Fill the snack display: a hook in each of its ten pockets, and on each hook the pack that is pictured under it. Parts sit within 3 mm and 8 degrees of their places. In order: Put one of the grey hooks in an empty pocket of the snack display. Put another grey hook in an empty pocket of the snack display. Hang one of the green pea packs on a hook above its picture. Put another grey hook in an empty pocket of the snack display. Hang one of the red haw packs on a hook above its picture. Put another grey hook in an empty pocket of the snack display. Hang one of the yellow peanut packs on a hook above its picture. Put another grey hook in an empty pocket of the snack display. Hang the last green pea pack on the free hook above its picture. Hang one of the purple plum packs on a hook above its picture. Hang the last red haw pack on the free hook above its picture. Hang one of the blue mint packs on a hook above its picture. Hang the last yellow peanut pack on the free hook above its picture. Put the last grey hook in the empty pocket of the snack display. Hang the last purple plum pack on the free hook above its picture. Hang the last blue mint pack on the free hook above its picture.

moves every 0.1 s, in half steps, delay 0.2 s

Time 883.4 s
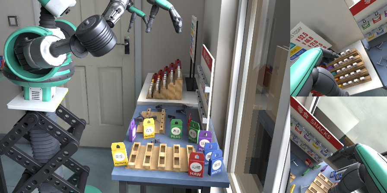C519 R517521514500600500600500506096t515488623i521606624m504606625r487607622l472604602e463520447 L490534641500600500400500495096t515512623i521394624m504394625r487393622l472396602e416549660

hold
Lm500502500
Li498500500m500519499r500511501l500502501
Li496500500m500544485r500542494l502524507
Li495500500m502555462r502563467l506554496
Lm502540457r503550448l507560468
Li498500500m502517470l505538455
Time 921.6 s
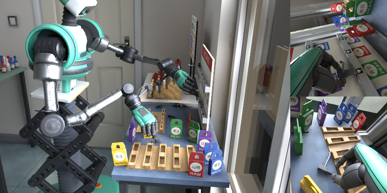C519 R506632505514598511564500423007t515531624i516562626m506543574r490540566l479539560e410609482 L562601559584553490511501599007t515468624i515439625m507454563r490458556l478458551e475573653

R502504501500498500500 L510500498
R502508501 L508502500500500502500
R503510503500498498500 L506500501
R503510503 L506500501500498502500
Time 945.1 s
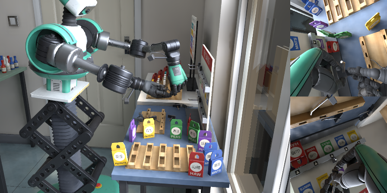C519 R528603555581493442551557565000t516536624i517554626m506545562r489543556l478542551e473565490 L534598554501586550471452583006t515468624i516438625m506456564r490459557l478459552e490558622

Rt500494500i499506500m500499502r500499501l500499501 Lm500499499r500499499l500499499
Ri499507500m500500502r500500503
Rt499498500m500499507r500498506l501498505
Rt499501500i499502500m500499504r500499503l501499503
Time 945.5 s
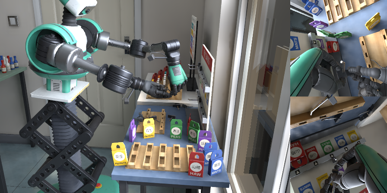C519 R528603555581493442551557565006t516531624i517559626m507545564r490542557l478541551e473565490 L534598553501586550471452583007t515468624i516438625m506456563r490458556l478458551e490558622

Rm500499507r501497504l501499506
R491500506m500500505r500499505
R482500513500500502500m500500505l501499504 L500496502500502498500
R473502523508502508500r500500502 L507484504496506493500
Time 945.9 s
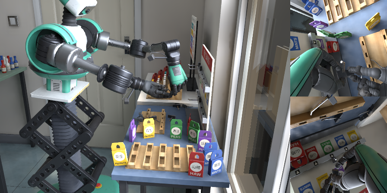C519 R528603555581493442551557565006t515532624i516561626m507543571r490540563l479539558e473565490 L534598553501586550471452583007t515468624i516438625m506455563r490458556l478458551e490558622

R470502530520504516500r500500501l500500501e499510515 L516468506492512483500
R476510537532506523500e497514513 L523450511487520472500
R489516538538508528500 L528440514483526465500
R501522537543508531500 L531438515482528459500
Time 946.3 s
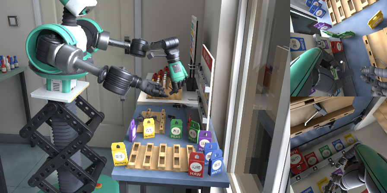C519 R523606562579512440546552572005t515532624i516561626m507543574r490540566l478539560e473567493 L538590555518588544473462588007t515468624i516438625m506455563r490458556l478458551e490557626

R507522535545508532500 L531442515479530458500
R512522530547508534500 L531444515481532457500
R513522530547508534500 L534446514479532458500
R517522527547508534500 L536448514479530456500
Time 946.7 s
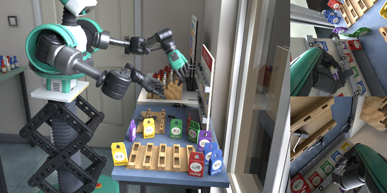C519 R524612569569548445541537584005t515532624i516561626m507543574r490540566l478539560e471573493 L546578557552582525484481597007t515468624i516438625m506455563r490458556l478458551e488557639

R517524527545508534500 L540452513479530458500
R518528522545508534500 L548456511482530459500
R518530522545508534500 L556464509482528461500
R519534518545508532500 L557480507487520470500e490504519
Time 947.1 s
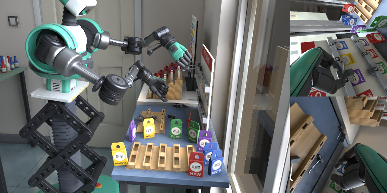C519 R527618575551577462540519590005t515532624i516561626m507543574r490540566l478539560e468577492 L555568559576565501502497600007t515468624i516438625m506455563r490458556l478458551e483559650

R518538514542508529500e485520489 L548496501492512483500
R516544504534506522500 L529504499
R514542497524504515500 L510500498
R509538496512502507500 L500500500500500498500
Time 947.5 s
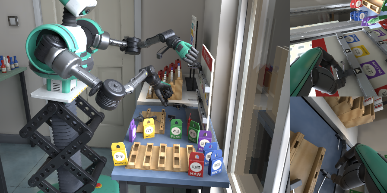C519 R529626578534592481542503591005t515532624i516561626m507543574r490540566l478539560e465581491 L564566559582556492509501600007t515468624i516438625m506455563r490458556l478458551e482559652

R505528497
R502516500
hold
hold
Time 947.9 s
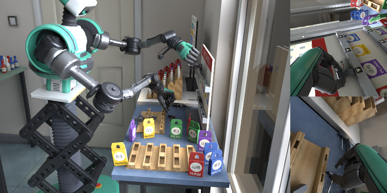C519 R530632577531594485543500590005t515532624i516561626m507543574r490540566l478539560e463584490 L564566559583555492509502600007t515468624i516438625m506455563r490458556l478458551e482560652

hold
R500502500t500498500i499502500 L500498500
R502506500 L504498499
R502510500 L508500498499502502500
R503510497500500502500 L508500498
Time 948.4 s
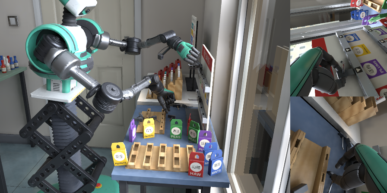C519 R531633577531594485543500590007t515531624i515562626m507544574r490540566l478539560e463584490 L564566559583555492509502600007t515468624i516438625m506455563r490458556l478458551e482559652

R503512497 L508500498
R503510497
R502512500 L502502500
R504510499 L502502500
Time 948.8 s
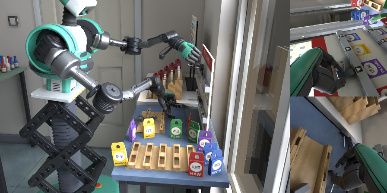C519 R531635577530594486543500590008t515530624i515563626m507544574r490540566l478539560e463584491 L566567558582556491510502600007t515468624i516438625m506455563r490458556l478458551e482559651

R504512499
R503510497 L500504500
R501512498 L500506500
R503510497 L500508500
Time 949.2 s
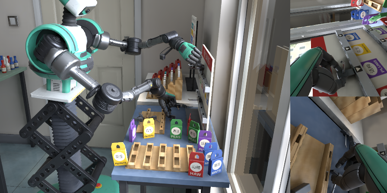C519 R532638577530594486543500590008t515530624i515563626m507544574r490540566l478539560e463585491 L566567558582556491510502599007t515468624i516438625m506455563r490458556l478458551e482560650

R504510499 L500508498
R502506500 L498510499
L498512500
R500500500 L500512500
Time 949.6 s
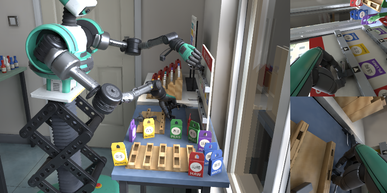C519 R533640576530594486543500590008t515530624i515563626m507544574r490540566l478539560e462585492 L566569558582556491510502600007t515468624i516438625m506455563r490458556l478458551e482560650

L500512500
L500512498t503488497r499499500
L498512500
hold
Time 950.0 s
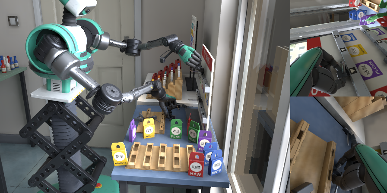C519 R533640576531594486543500590008t515530624i515563626m507544574r490540566l478539560e462585492 L566572558582556491510502600007t515468624i516438625m506455563r490457556l478458551e482561651

L500504498
L500502498
hold
hold
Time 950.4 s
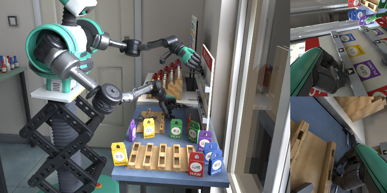C519 R533640576531594486543500590008t515530624i515563626m507544574r490540566l478539560e462585492 L566573558582556491510502600007t515469624i516439625m506455563r489457556l478458551e481562651

Rt500504500i501495500 Lt501491498i501508498
Rt500506500i501493500 Lt500497499i500502499
Ri501493500 Lt500501500i500499500
Rt500505500i501493499 Lt501501500i500499500
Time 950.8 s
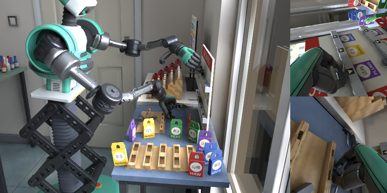C519 R533640576531594486543500590003t515533624i516559626m507544574r490540566l478539560e462585492 L566573558582556491510502600008t515469624i515438625m506455563r489457556l478458551e481562651

Rt500505500i501494499 Lt501502500i500498500
Rt500505500 Lt501502500i500497500
Rt500503499i500496499 Lt500505500i500495500m500500502r500501502l500501501
Rt501507497i501492497m500500498r500500498l501500498 Lr500502503l500501504
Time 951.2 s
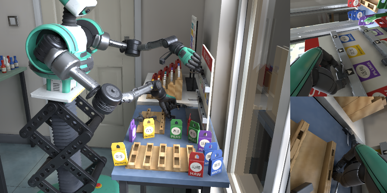C519 R533640576531594486543500590000t515537625i517554626m507544574r490540566l478539560e462585492 L566573558582556491510502600012t515472624i515436625m506455563r489457556l478458551e481562651

Rt502510496i502489496m500500497r500500497 Li500497500m500502507r501503504l500501503
Rm500500497r500500497l501500497 Lm500502508r500501506l501501505
R500496500t501511496i502490496m500500497r500500497 L496496501m500500507r500500504
R500486500m500500497r500500497l501500497 L484488502i499499500r500500502l500500503
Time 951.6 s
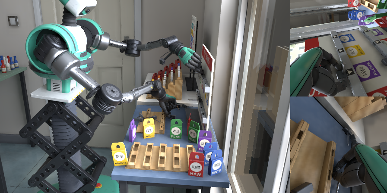C519 R533640576531594486543500590000t515538624i517553626m507544571r490540563l479539558e462585492 L566573558582556491510502600017t515476624i515431625m506457570r490460561l478460555e481562651

R500474498498500499500t501510497m500500497r500500497 L466476504500496502500m500499502r500500502l500500502
R497464495487500491500 L443466502506488507500r500500502
R495458487479500482500i501489496m500500497r500501497l500500498 L423462498512478514500r500500502
R494458477469502475500 L410476485516468517500r500500502l501500501
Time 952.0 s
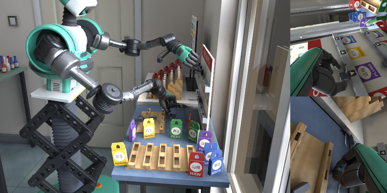C519 R533635576533593483543502590000t515538624i517553625m507544568r490540560l479539555e463584491 L560569559581558494507501600018t515476624i515430625m507456573r490459564l478460558e481561653

R495462464462502470500m500500497l500501498 L407500473519464518500
R493470456457502467500m500500497r500501498 L415528463519460520500l501501501
R492474452454502464500e511482493 L428548460519460520500
R494478452452504464500m500501499r500501499l500501499 L446566456521460519500
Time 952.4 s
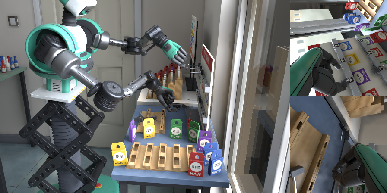C519 R532627569549578461545515588000t515538624i516553625m507544564r490541558l479540552e464581489 L542569555572567519484489598018t515476624i515430625m507456574r490460566l479460559e485559646

R494480452452504464500 L462578454521460519500
R494484452455502466500 L474586455521460519500e516510399
R496486450456502465500t502511497r499501499l500501499 L485590456519462520500e507512402
R496488451461502468500 L494590460519466518500e498516410
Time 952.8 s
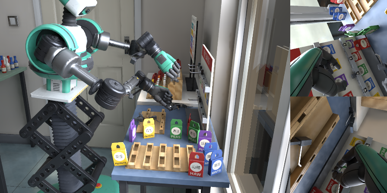C519 R532622558564548440552530580000t515538624i516553625m507545563r490542557l478541552e466579488 L533584548553571547461471588018t515476624i515430625m507456574r490460566l479461560e489561626

R495488456467502475500 L500584465514472515500e493518419
R497490464475502481500 L504568474511480510500
R500490473482502486500 L504546483506488507500
R499496486 L502524491503494503500
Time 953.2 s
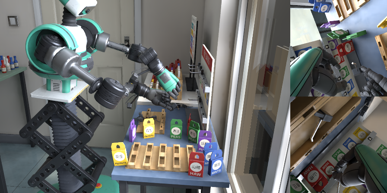C519 R531618549570520431559537571000t515538624i516553626m507545563r490542556l478542551e466577486 L531601541533570564448457574018t515476624i515430625m507456574r490460566l479461560e488564610

hold
hold
hold
hold
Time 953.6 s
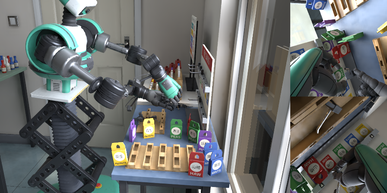C519 R531618547570515430561538569000t515538624i516553626m507545563r490542556l478542551e466577486 L532604540530569566447455572018t515476624i515430625m507456574r490460566l479461560e488565607

hold
R500502498
hold
hold
hold
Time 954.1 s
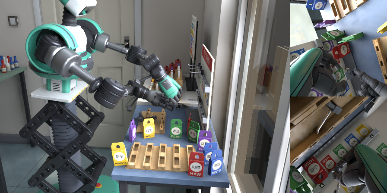C519 R531618546570515430561538569000t515538624i516553626m507545563r490542556l478542551e466577485 L532604540530569565447455572018t515476624i515430625m507456574r490460566l479461560e488565607

L503508505495502505500
L509516510490504511500
L510520516487504514500
L511518518488502511500
L512526522492502508500
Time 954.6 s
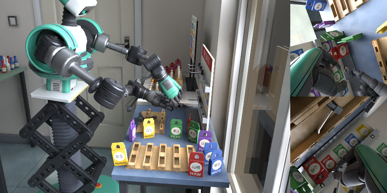C519 R531618546570515430561538569000t515538624i516553626m507545563r490542556l478542551e466577485 L533607541528573562450456575018t515476624i515430625m507456574r490460566l479461560e488566611

L512532524
L508522517
L501508506
hold
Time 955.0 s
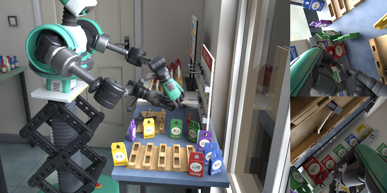C519 R531618546570515430561538569000t515538624i516553626m507545563r490542556l478542551e466577485 L535612545525578558453457577018t515476624i515430625m507456574r490460566l479461560e487569615

hold
hold
L500500502
L500498502
hold
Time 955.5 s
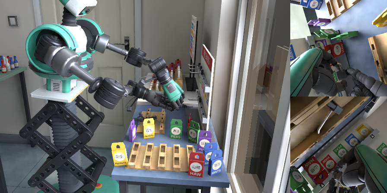C519 R531618546570515430561538569000t515538624i516553626m507545563r490542556l478542551e466577485 L535613546525578558453458577018t515476624i515430625m507456574r490460566l479461560e487569616

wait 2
Lt500498500i500501500
Lt500492500i500507500
Lt500489500i501510500
Lt500490500i501511500
